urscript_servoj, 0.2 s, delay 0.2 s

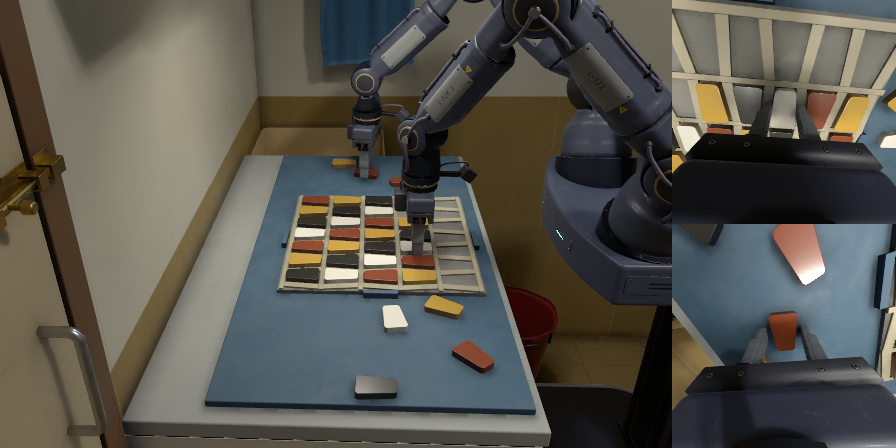R joints 2 50 -19 81 -8 46 4, 542 -318 31, 0 -1 -100, 21 98 -1, 48. L joints -22 50 -4 103 -27 37 43, 443 55 38, 0 0 -100, 0 100 0, 35. Torso joints 540. Base. Camera 533 1101 650, 5 -88 -48, -100 -5 -2
servoj([0.0297, 0.8700, -0.3253, 1.4191, -0.1380, 0.7976, 0.0674]) # right
rq_move(144) # right
servoj([-0.3867, 0.8710, -0.0640, 1.7897, -0.4721, 0.6534, 0.7439]) # left
rq_move(175) # left
set_torso([0.540])
set_base([0.000, 0.000, 0.0000])

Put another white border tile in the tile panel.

servoj([0.0343, 0.8727, -0.3219, 1.4222, -0.1359, 0.7876, 0.0637]) # right
rq_move(230) # right
servoj([-0.3852, 0.8783, -0.0657, 1.7881, -0.4732, 0.6482, 0.7440]) # left
rq_move(140) # left
